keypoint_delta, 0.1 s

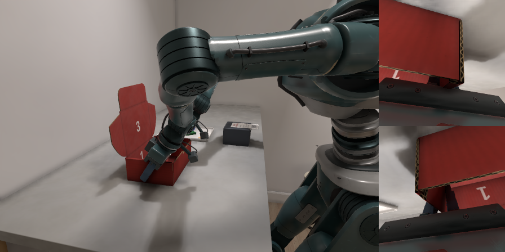R -80 324 876, -55 82 13, -24 -2 -97, 17. L -128 339 675, -53 84 14, -25 1 -97, 9. Base. Camera 362, 0 27 96, 100 0 0

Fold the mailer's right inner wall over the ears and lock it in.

R497501501499500497502501505 L504523495496494508494494499
